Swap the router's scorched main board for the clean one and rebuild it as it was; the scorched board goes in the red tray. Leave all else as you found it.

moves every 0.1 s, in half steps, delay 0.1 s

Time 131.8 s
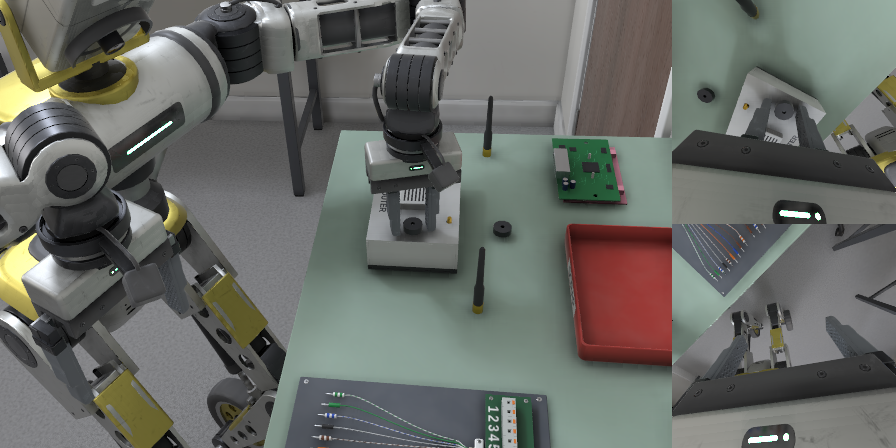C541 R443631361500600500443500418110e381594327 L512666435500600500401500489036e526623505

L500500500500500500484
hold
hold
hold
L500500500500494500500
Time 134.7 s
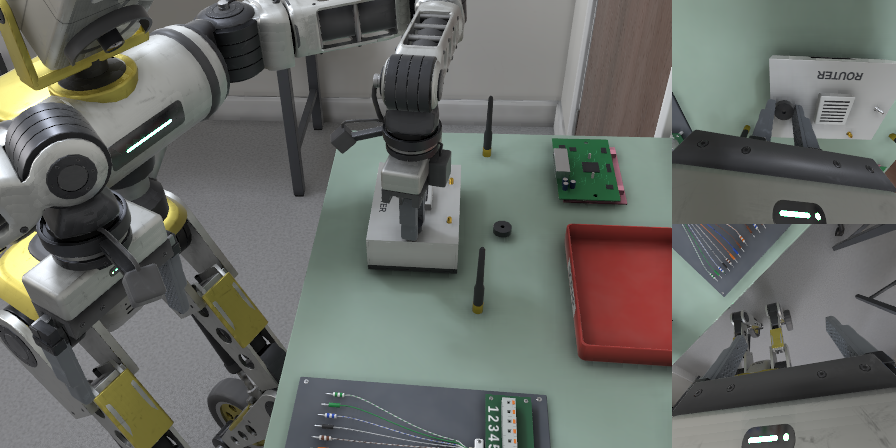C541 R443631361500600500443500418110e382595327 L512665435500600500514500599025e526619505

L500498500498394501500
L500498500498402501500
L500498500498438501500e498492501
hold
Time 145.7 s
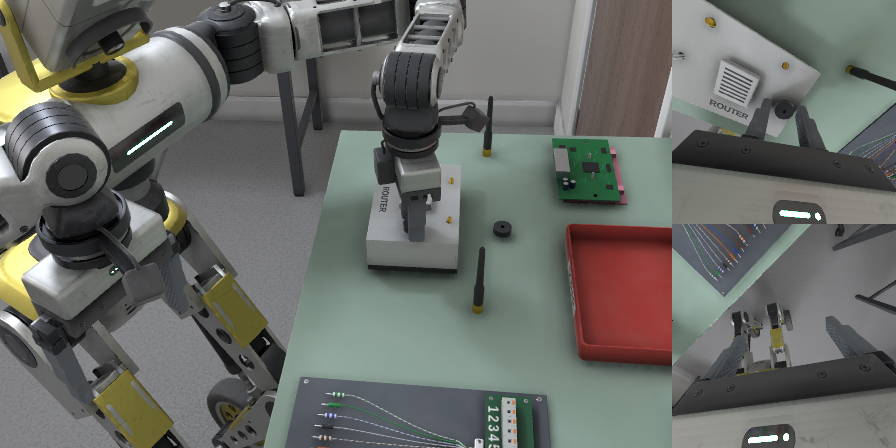C541 R443631361500600500443500418110e382595327 L512665435500600500492500400035e526622505

L500502500500606500500
L500500500500606500500e501498502
L500500500500606500500
L502500499500604500500
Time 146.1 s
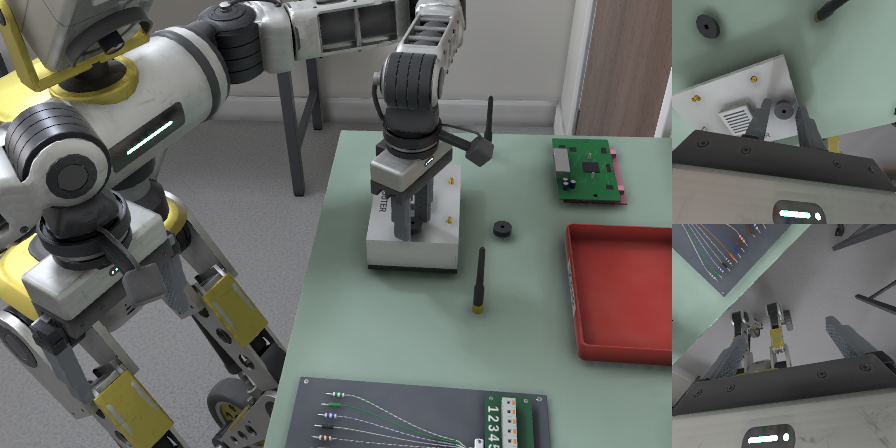C541 R443631361500600500443500418110e382595327 L512665435500600500422500437035e526622505

L500500500499604498500
L500500500499582498500
L500500500502540499500
hold
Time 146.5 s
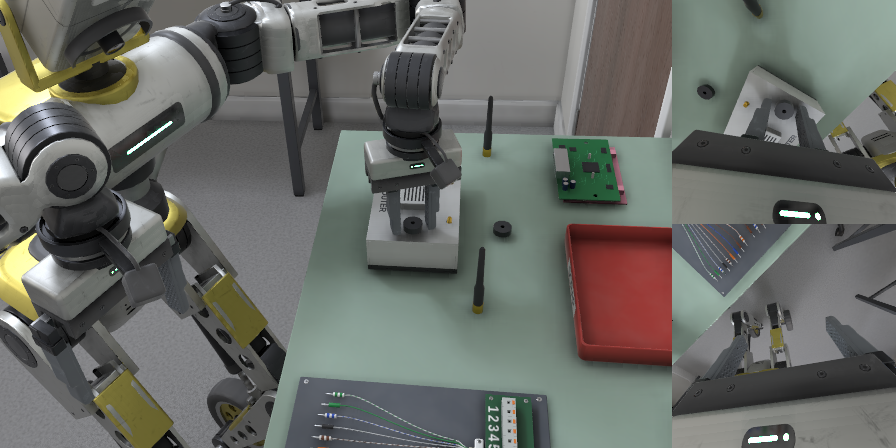C541 R443631361500600500443500418110e382595327 L512665435500600500401500488035e526623505

L500500500500500500500
hold
L500500500500500500484
hold
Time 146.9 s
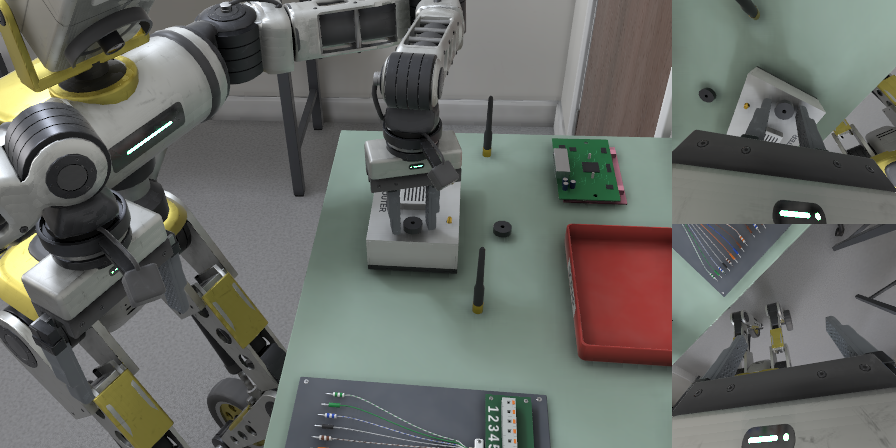C541 R443631361500600500443500418110e382595327 L512665435500600500401500489035e527623505

hold
hold
L500500500500476500500
L500500500500432500492
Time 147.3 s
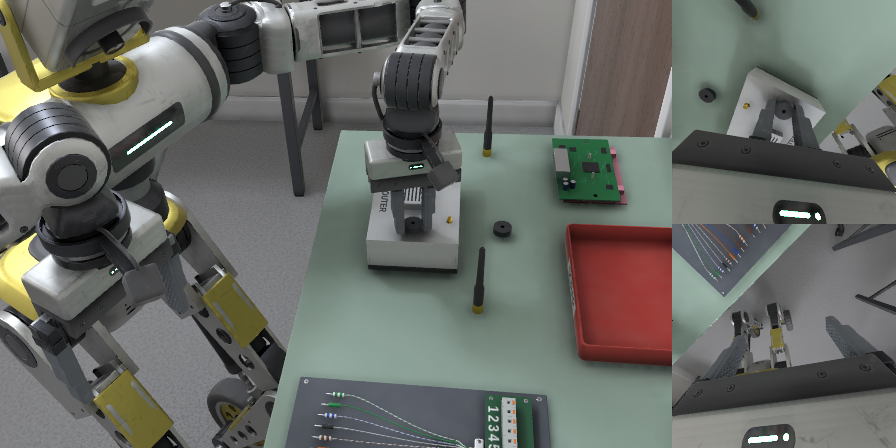C541 R443631361500600500443500418110e382595327 L512665435500600500401500487025e527623504

L500500500500404500500e501492502
L500500500500396500500
L500500500500394500500
L500500500500394500500
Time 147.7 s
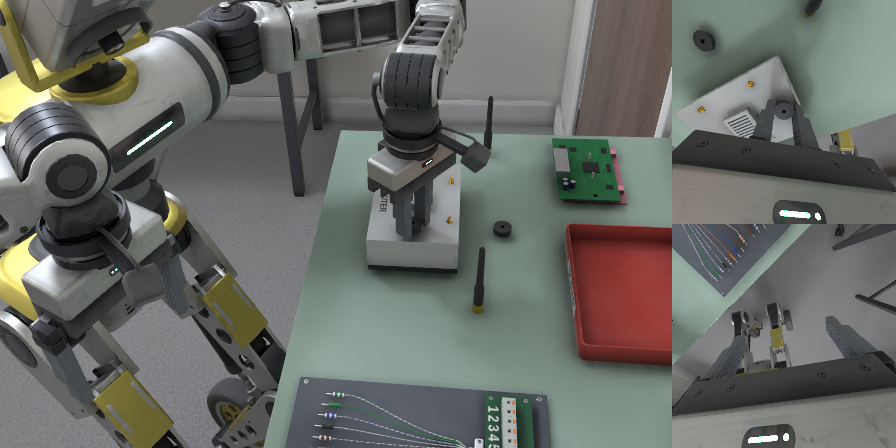C541 R443631361500600500443500418110e382595327 L512665435500600500434500425025e527622505

L500500500500394500500
L500500500500394500500e501494502
L500500500500394500500
L500500500500394500500
